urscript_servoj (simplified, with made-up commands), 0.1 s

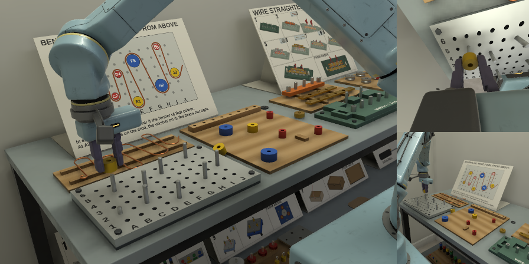R joints -27 41 28 91 -40 63 44, 449 392 79, -1 -1 -100, 3 -100 1, 25. Torso joints 458. Camera -156 589 368, 78 -51 -37, -57 -82 -6
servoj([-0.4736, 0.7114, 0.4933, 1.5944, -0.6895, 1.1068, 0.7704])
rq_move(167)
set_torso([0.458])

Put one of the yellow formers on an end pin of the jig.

servoj([-0.4772, 0.7144, 0.4904, 1.6114, -0.6870, 1.0829, 0.7878])
rq_move(255)
